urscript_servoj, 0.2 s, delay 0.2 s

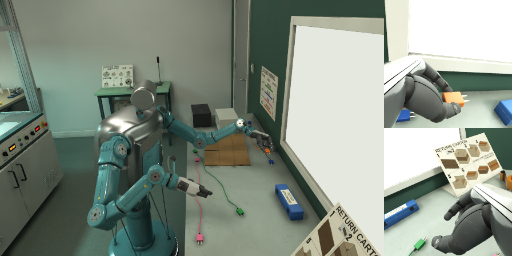R joints 29 52 1 130 47 -68 87, 551 -269 188, 44 69 -58, 84 -54 0, 21, tips 15 22 125, 15 72 126, 6 43 74. L joints 61 12 7 71 37 -66 34, 752 253 136, 34 -74 -57, -91 -42 0, 8, tips 14 -32 124, 15 -65 125, 6 -45 63. Torso joints 203. Base. Camera 841 -1153 867, -33 86 -39, 94 33 -5
servoj([0.5038, 0.8999, 0.0117, 2.2735, 0.8242, -1.1930, 1.5263]) # right
rq_move(199) # right
set_thumb([0.015, 0.022, 0.125]) # right
set_index([0.015, 0.072, 0.126]) # right
set_middle([0.006, 0.043, 0.074]) # right
servoj([1.0561, 0.2156, 0.1150, 1.2350, 0.6540, -1.1435, 0.5973]) # left
rq_move(234) # left
set_thumb([0.014, -0.032, 0.124]) # left
set_index([0.015, -0.065, 0.125]) # left
set_middle([0.006, -0.045, 0.063]) # left
set_torso([0.203])
set_base([0.000, 0.000, 0.0000])

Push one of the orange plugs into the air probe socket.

servoj([0.5002, 0.8989, 0.0121, 2.2732, 0.8230, -1.1910, 1.5254]) # right
rq_move(200) # right
set_index([0.014, 0.072, 0.125]) # right
set_middle([0.006, 0.044, 0.075]) # right
servoj([1.2153, 0.2151, -0.1736, 1.1738, 0.5703, -1.0684, 0.9255]) # left
rq_move(255) # left
set_thumb([0.020, -0.065, 0.109]) # left
set_index([0.021, -0.032, 0.110]) # left
set_base([0.000, 0.000, 0.0003])
